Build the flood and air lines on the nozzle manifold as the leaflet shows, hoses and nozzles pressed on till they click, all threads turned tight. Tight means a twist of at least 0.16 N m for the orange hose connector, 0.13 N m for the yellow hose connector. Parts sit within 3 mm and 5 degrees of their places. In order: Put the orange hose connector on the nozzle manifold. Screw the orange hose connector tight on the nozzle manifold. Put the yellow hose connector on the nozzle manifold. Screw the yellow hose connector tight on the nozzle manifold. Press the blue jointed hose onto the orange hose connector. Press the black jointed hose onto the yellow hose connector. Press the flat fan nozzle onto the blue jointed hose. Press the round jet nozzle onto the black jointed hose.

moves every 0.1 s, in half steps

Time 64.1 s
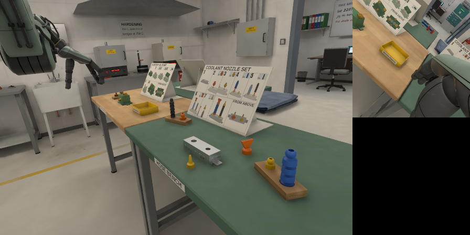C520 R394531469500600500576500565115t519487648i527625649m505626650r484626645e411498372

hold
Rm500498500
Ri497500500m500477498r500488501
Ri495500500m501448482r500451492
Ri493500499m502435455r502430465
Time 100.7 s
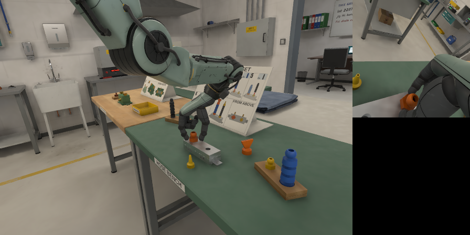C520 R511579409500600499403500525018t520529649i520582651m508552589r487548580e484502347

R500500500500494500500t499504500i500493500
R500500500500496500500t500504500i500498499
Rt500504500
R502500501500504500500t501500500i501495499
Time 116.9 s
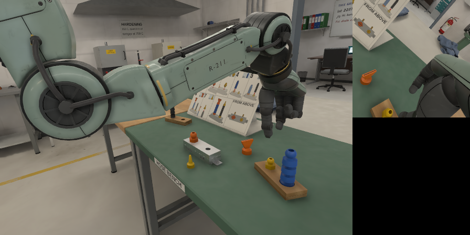C520 R562557366500600500577500563025t519525648i520587649m508553589r487549579e463517314

hold
hold
R500520500
R500544500
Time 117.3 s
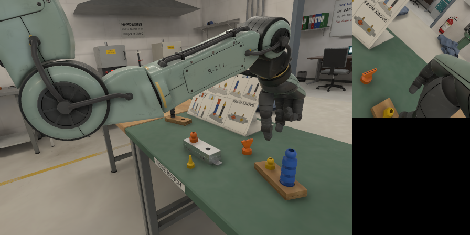C520 R562560366500600500577500563025t519525648i520587649m508553589r487549579e463517314

R499562502
R499572502
R498574499
R500568500
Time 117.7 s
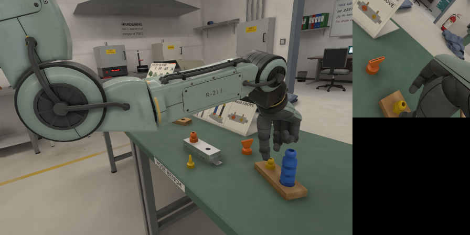C520 R562574366500600500577500563025t519525648i520587649m508553589r487549579e461517313

R500550500
R500532500
R500520500
R500514500
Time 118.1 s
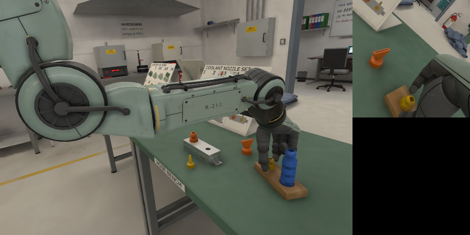C520 R562583366500600500577500563025t519525648i520587649m508553589r487549579e462517313

hold
hold
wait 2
Rt500503500i499499500
Rt501505500i500497500
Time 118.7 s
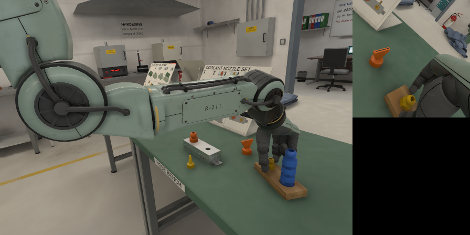C520 R562583366500600500577500563023t519527648i520587649m508553589r487549579e462517313

hold
Rt500504500i500497500
Rt500503500i500497500
Rt500503500
Rt500503500i500497500
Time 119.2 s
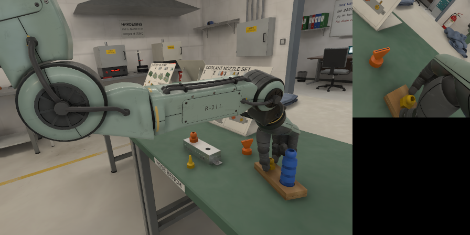C520 R562583366500600500577500563016t520532648i520583650m508553589r487549579e462517313

Rt500503500i500497500
Rt499503500i500497500
Rt499503500i500497500
Rt500503500i501497500
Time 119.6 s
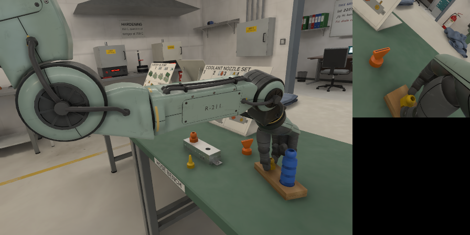C520 R562583366500600500577500563012t519535648i520580650m508553589r487549579e462517313

Rt500503500i500497500
Rt500499500i500499500
Rt501505499i501495499m500500499r500500499
Rt502513497i502488497m500499496r500500497
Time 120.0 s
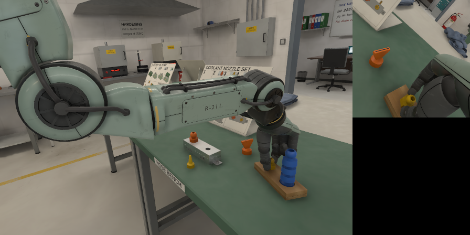C520 R562583366500600500577500563010t519536649i521578650m508553589r487549579e462517313

Rt502519494i502483495r500500496
R500496500i502484495m500500496
R500488500t502518494i503483495m500500496r500500497
R500478500m500500496r500500497
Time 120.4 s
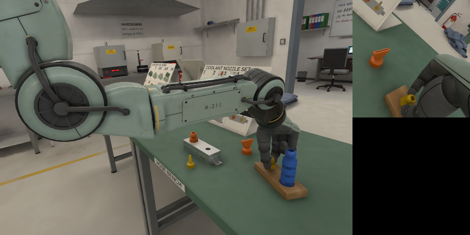C520 R562583366500600500577500563006t520539648i521577650m508552585r487549575e462517313

R500468500i503482495m500500496r500500497
R500464500m500500496r500501497
R500464500m500500496r500501497
R500474500
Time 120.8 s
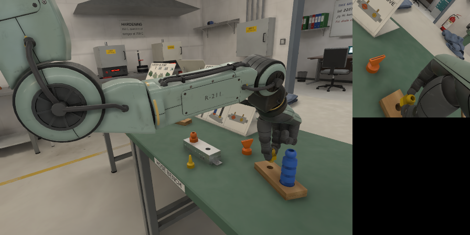C520 R562576366501600500578500563006t520539648i521577650m509552580r487549572e461517313

Rm500501497r500501497
hold
hold
R490498506500490500500m500501499r499502499
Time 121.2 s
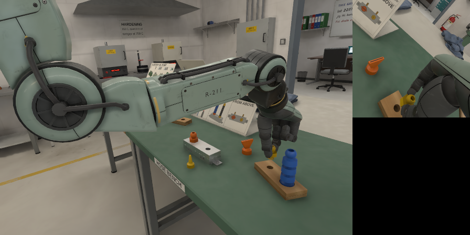C520 R562574366500600500577500563007t520539648i521577650m509553576r487550568e461517313

R480496514500480500500
R473496518500474500500
R470494521500468500500
R467494522499466502500
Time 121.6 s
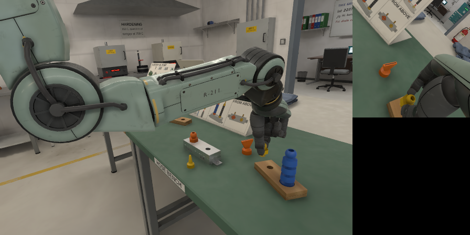C520 R558573370501600500566500575007t520539648i521577650m508554576r486552568e460517313

R467494522501466503500
R467494522502466501500
R467494522502466501500
R467494522499466502500
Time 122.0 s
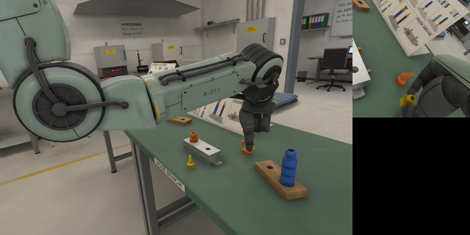C520 R549571375501600500541500591007t520539648i521577650m508554576r486552568e461517314

R469494523499466502500
R467494522501466503500
R467494522501466503500
R467494522502466501500
